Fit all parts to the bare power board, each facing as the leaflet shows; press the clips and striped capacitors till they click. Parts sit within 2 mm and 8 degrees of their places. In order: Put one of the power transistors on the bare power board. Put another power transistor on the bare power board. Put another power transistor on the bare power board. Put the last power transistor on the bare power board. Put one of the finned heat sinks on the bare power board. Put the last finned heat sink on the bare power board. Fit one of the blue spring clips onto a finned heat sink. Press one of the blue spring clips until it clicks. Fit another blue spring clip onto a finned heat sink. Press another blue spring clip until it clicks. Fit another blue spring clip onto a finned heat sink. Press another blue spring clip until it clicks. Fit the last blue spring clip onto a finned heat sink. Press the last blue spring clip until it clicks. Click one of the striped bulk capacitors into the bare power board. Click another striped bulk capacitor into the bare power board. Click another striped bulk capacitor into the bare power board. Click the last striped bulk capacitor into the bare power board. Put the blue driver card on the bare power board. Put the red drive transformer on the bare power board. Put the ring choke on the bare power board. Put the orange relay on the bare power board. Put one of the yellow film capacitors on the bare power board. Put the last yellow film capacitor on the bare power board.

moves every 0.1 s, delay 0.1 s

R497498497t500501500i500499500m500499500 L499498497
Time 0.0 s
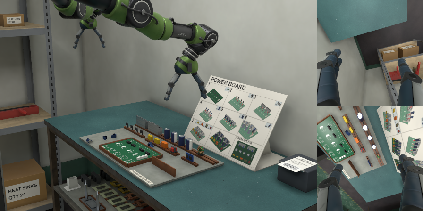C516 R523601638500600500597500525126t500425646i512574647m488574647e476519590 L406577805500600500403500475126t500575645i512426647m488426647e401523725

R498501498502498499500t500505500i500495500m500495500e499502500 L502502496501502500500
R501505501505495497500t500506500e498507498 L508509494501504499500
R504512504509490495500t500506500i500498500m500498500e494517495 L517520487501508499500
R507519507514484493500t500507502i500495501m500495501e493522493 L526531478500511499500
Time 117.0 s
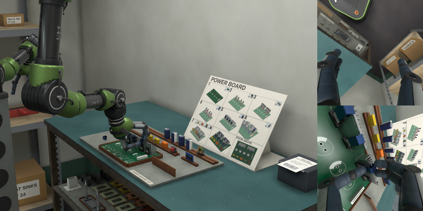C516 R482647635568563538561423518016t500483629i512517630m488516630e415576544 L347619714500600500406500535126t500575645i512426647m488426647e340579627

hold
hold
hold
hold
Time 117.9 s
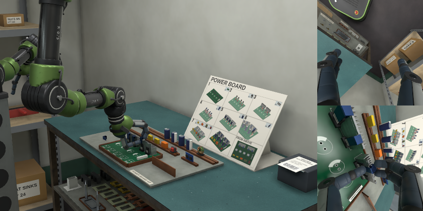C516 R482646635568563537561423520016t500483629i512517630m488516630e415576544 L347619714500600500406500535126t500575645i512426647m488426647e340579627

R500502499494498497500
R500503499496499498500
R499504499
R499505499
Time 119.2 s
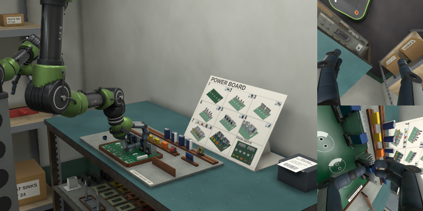C516 R483647635569563534558423526017t500482629i512517631m488516630e417577546 L347619714500600500406500535126t500575645i512426647m488426647e340579627

hold
hold
R496496498499498501500
R494494496499495501500
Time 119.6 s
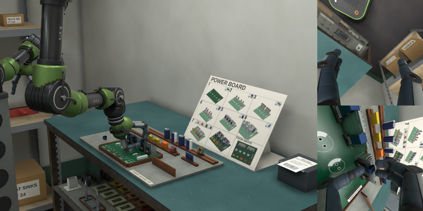C516 R483647635569563534558423526020t500481629i512519631m488517630e417577546 L347619714500600500406500535126t500575645i512426647m488426647e340579627

R492493495498491502500
R493495496498487503500m500501500
R494497497497484503500
R495499498497482504500
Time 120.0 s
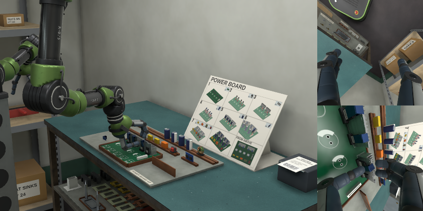C516 R481646634565565538557424532020t500481629i512519631m488518630e416576544 L347619714500600500406500535126t500575645i512426647m488426647e340579627

R496500499497482503500m500501500
R496501499497484503500t500499500
R496502500497487502500
R496502500498491502500
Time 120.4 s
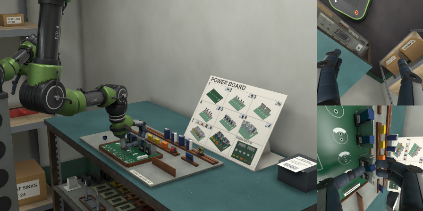C516 R479646634555569547552428545021t500480629i512519631m488519630e414576544 L347619714500600500406500535126t500575645i512426647m488426647e340579627

R497503500
R498504499499497501500
R499504499
hold
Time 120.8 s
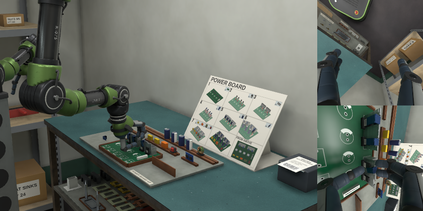C516 R478647634550571550550430550022t500480629i512519631m488519630e413576545 L347619714500600500406500535126t500575645i512426647m488426647e340579627

R499502500
R499502501
hold
R499501501
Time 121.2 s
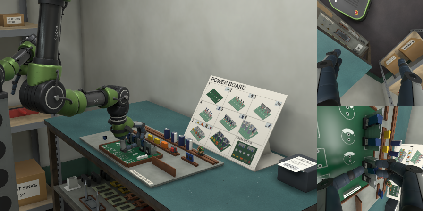C516 R478648635549571550550430551022t500480629i512519631m488519630e414576545 L347619714500600500406500535126t500575645i512426647m488426647e340579627

Rm500499501
R499501500
hold
hold
